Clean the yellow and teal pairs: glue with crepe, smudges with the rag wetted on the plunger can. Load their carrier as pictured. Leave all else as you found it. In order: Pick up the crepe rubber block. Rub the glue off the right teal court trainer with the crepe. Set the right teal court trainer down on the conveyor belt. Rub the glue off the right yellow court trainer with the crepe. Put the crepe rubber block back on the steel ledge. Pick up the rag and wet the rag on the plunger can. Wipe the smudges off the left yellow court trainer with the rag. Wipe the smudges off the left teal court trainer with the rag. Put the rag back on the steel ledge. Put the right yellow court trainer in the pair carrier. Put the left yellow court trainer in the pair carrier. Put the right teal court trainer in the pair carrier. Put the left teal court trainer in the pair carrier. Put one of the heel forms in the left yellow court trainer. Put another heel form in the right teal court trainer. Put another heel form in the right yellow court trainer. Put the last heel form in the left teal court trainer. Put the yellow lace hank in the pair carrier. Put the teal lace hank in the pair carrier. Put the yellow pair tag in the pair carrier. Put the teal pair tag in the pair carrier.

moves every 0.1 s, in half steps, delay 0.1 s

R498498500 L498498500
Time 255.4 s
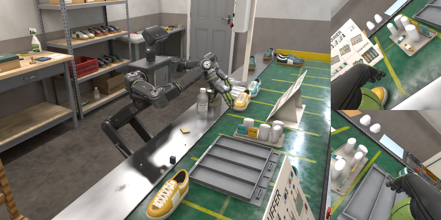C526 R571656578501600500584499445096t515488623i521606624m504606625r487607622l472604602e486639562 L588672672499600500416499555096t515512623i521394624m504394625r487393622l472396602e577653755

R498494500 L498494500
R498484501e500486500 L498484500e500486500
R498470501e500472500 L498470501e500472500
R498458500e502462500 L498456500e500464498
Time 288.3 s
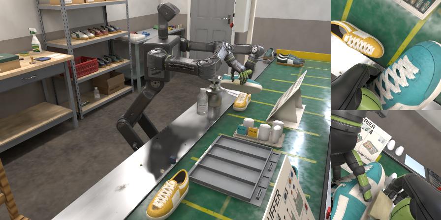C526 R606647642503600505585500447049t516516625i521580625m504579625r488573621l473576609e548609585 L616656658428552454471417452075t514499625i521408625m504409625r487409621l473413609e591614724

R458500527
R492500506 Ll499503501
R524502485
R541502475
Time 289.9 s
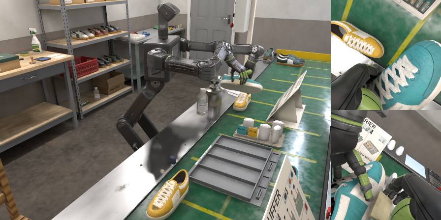C526 R606647642503600505585500447049t516516625i521580625m504580625r488573622l473576609e548611586 L616656658428552454471417452075t515499625i521408625m504409625r487409622l472414609e591614724

R458500527i499485498r500501500
R492500506t500524495r500499500
R520500486
R520500486
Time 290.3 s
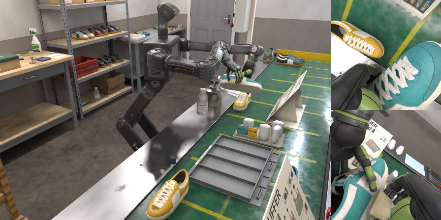C526 R604647644503600505585500447049t515515625i520579625m504579625r488572622l473576609e548612586 L616655658428552454470417452075t516499625i521408625m504409625r487410622l472414610e591614724

R508500494r500501500
hold
Lt495455493l501501500
R495494497
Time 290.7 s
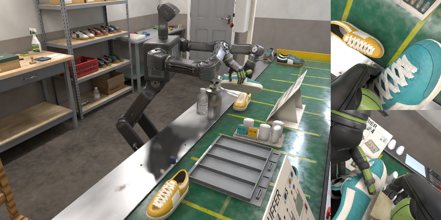C526 R605647643502600505585501447049t514515625i520579625m504579625r488573621l473576609e548612586 L616655658428552454471417452075t517499625i521408625m504409625r487410622l472414610e591614724

R490478483
R483464469t503527494
R479460468
R480464473e484474473
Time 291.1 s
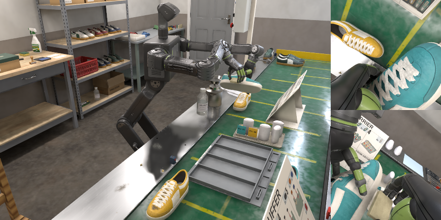C526 R602642638503600505585500447049t515515625i520579625m504579625r488573621l473576609e545609582 L616655658428552454471417453075t513499624i521409625m504410625r488409622l473413609e591614724

R487478485e489478485
Rt501525494i500486498r500500501e497490497
R498498501 Lt500455493i499526499m500515498l500503501
hold
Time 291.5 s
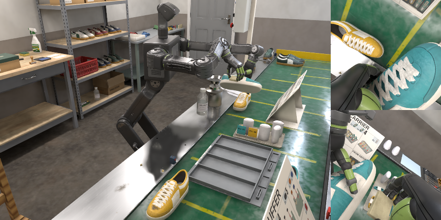C526 R601639636502600505585501447049t516515624i521579625m504579625r488572622l473576609e544606580 L616656658428552454471417453075t513499624i521409625m504410625r488409622l473413609e591614724

Rt501524495r500502500 B500500499
B498498491
B494495478
Rt500524495i500487498r500501500 Lt501455493 B490491464
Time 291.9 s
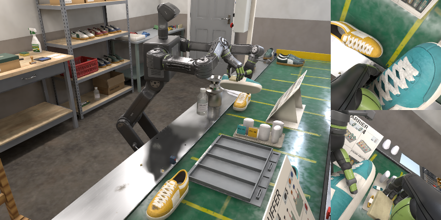C526 R599639633502600505583501444049t516515624i521579625m504579625r487573621l473576609e539606578 L615656654426551456469417454076t513499624i521408626m504409625r487410622l472413610e591614721

B486488451
B483486441
B481485433
B480484428
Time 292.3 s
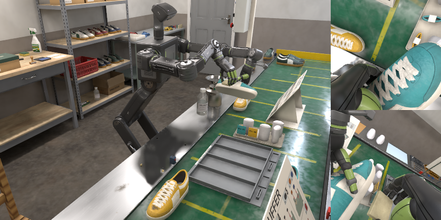C526 R579639611503600504573501431049t515515624i521579625m504579625r487573621l473576609e513606567 L599655629420552469462417460076t514499625i521408626m504410625r487410622l472414610e587614700

B479483426
B480484428
Lt502455493i500527498 B481485433
B483486440
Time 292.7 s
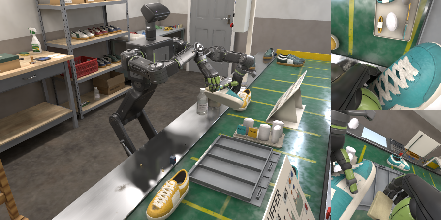C526 R551639589504600504556501417049t515515624i521579625m504579625r487573621l473576609e477606560 L574655602415552487454417469076t514499625i521408626m504410625r487410622l472414610e578614674

B486489450
B490492463
B494495477
hold
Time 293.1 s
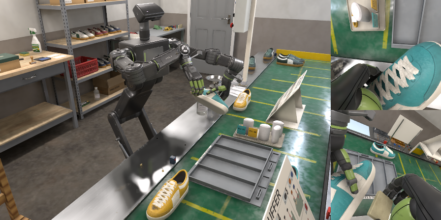C526 R534639580505600503546501411049t515515624i521579625m504579625r487573621l473576609e457606560 L558655591415552497450417474075t516499625i521408626m504410625r487410622l472414610e570614661

hold
hold
hold
hold
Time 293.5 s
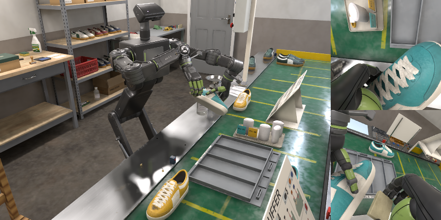C526 R535639580504600503546501411049t515515624i521579625m504579625r487573621l473576609e457606560 L559656591414552497451417474075t516499625i521408626m504410625r487410622l472414610e570614661

hold
hold
hold
L501498504
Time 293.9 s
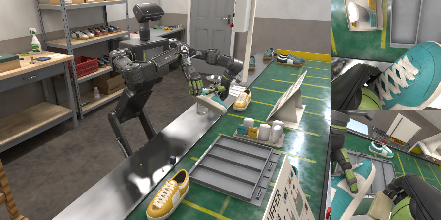C526 R534639580505600503546501411049t515515624i521579625m504579625r487573621l473576609e457606560 L559655591414552497451417474075t516499625i521408626m504410625r487410622l472414610e571614661

L505504512501506494500
L514514520503514486500
Rt502524495 L520522527505520479500
L527528533506522475500
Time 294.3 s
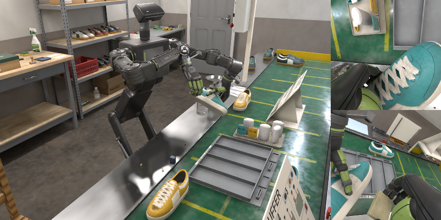C526 R534639580505600503546501411049t515515624i521579625m504579625r487573621l473576609e457606560 L562659594420559506441422477075t516499625i521408626m504410625r487410622l472414610e571614662

L528530538507524473500
L528532538507526473500
L528532538505526472500
L528532536505526472500t499455493r501507500l500501500
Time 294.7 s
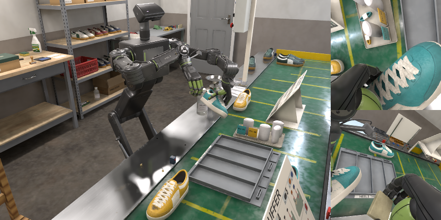C526 R534639580505600503546501411049t515515624i521579625m504579625r487573621l473576609e457606560 L569667603436573523423437487075t516499625i521408626m504410626r487410622l472414610e574615665

L526532537502526474500
L526532537502526474500
L526532537500526473500
L524530537500526473500e516496528
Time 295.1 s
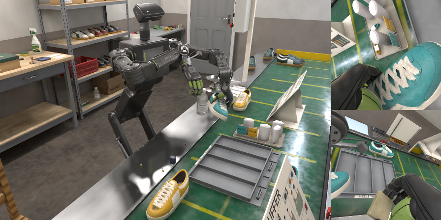C526 R534639580505600503546501411049t515515624i521579625m504579625r487573621l473576609e457606560 L576675611457583535411454502075t515499625i521409626m504410625r488410622l472414609e577616672

L524532539500526473500
L526530537498528475500
L526532537496528474500
L526532537496528474500
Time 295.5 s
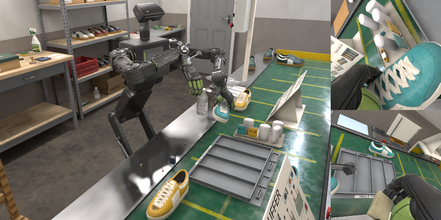C526 R534639580505600503546501411049t515515624i521579625m504579625r487573621l473576609e457606560 L582683619483590540406472522075t515500625i521409626m504410625r488410622l472414609e581616680

L524532539496526474500
L524532539495526476500
L524532539494528476500
L522530536493526478500
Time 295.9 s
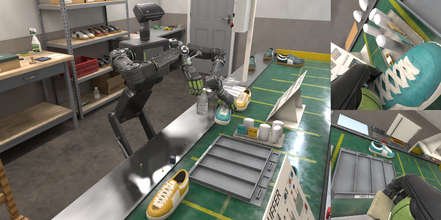C526 R534639580505600503546501411049t515515624i521579625m504579625r487573621l473576609e457606560 L589691627508592538410491542075t515500625i521409626m504410625r488410622l472414609e584618689

L516524528494520482500
L511516521497516487500
L505506512498508493500
hold
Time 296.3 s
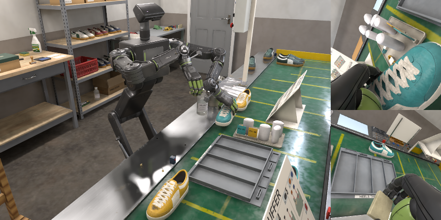C526 R535639580505600503546501411049t515515624i521579625m504579625r487573621l473576609e457606560 L592696632521592534415501552075t515500625i521409626m504410625r488410622l472414609e585620696

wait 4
L498496500
hold
hold
L498512500500500498500
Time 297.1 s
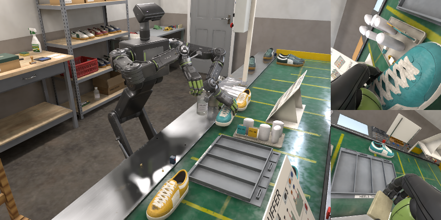C526 R535639580505600503546501411049t515515624i521579625m504579625r487573621l473576609e457606560 L593696632521592533415501552075t515500625i521409626m504410625r488410622l472414609e585620696

L496528499e497510489
L496534499e495514486
L497528497e495514488
L498524501
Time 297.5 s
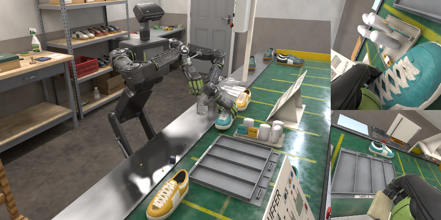C526 R535639580504600503546501411049t515515624i521579625m504579625r487573621l473576609e457606560 L592703632522592534415501552075t515500625i521409626m504410625r488410622l472414609e584623693

L498516501
L498506500
hold
hold
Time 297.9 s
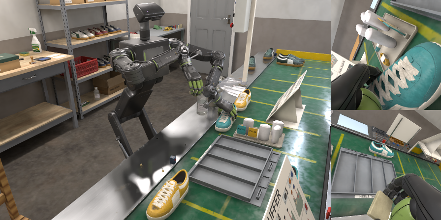C526 R535639580505600503546501411049t515515624i521579625m504579625r487573621l473576609e457606560 L593705632522592534415501552076t514500624i521409626m504410626r488410622l472414609e583624693

L498498501t500465497i499520500m501511499r500505500
Lt500488501i500507501m500504500r500502500l500501500
Lt500501500i500499500m500499500r500499500l501500500
Lt500503500i500497500m500497500r500497500l500498500
L496496501t500504500i500495500m500495500r500495500l500498500
Lt500510499i500488499m500485500r500489500l500487495
Lt500507499i500491499m500488500l500487495
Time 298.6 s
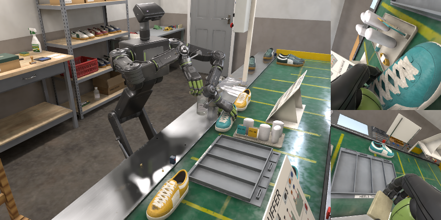C526 R534639580505600503546501411049t515515624i521579625m504579625r487573621l473576609e457606560 L592705632522592534415501552086t515505624i521403626m504405626r488405622l473411609e583624693

Lm500493499r500492500l499488495
Lm500500499
hold
hold
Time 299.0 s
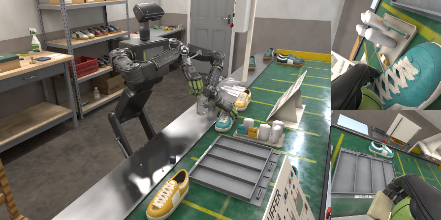C526 R535639580505600503546501411049t515515624i521579625m504579625r487573621l473576609e457606560 L592705632522592534415501552096t514511623i521398625m504396625r488395622l472397603e583624693

hold
hold
L498496501
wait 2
L500490500
L498466500
L499438504
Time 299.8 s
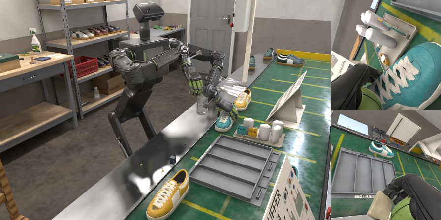C526 R535639580505600503546501411049t515515624i521579625m504579625r487573621l473576609e457606560 L592704632522592534415501552096t514511623i521398625m504396625r488395622l472397603e584623694

L508416516498500500500e513452530
L519410533495502503500
L535430560492500506500
L552458584490500508500
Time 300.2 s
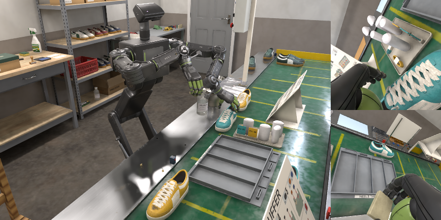C526 R534639580505600503546501411049t515515624i521579625m504579625r487573621l473576609e457606560 L595687636521593531415502553096t514511623i521398625m504396625r488395622l472397603e586614707

L561480597488500507500
L562488599487500509500
L561490597487500509500
R496498499 L559490595487500509500
